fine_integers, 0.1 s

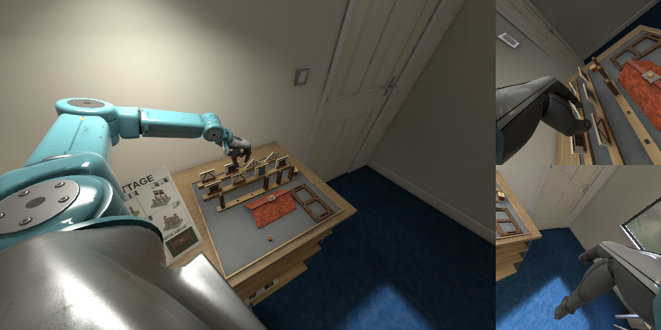R 429 -200 309, 0 0 -100, 100 0 0, 96, tips 15 -12 123, 21 106 124, 4 106 125. L 482 441 160, 0 0 -100, -100 10 0, 17, tips 15 -24 124, 15 -69 126, 6 -43 74. Base. Head 43 41. Camera 108 58 618, 55 51 -66, 68 -73 0
42876,-19957,30911,22208,22205,-3,9600,1501,-1200,12308,2122,10562,12425,403,10632,12533,48220,44131,16027,-21069,23254,-38,1718,1520,-2419,12411,1516,-6928,12555,616,-4345,7377,0,0,0,7513,7225

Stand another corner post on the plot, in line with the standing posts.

42859,-19976,30845,22217,22211,1,9600,1500,-1198,12309,2123,10560,12426,403,10630,12534,51081,39481,15424,-19717,24425,-33,1738,1536,-2410,12413,1464,-6941,12543,610,-4360,7405,-2,0,0,7492,7223
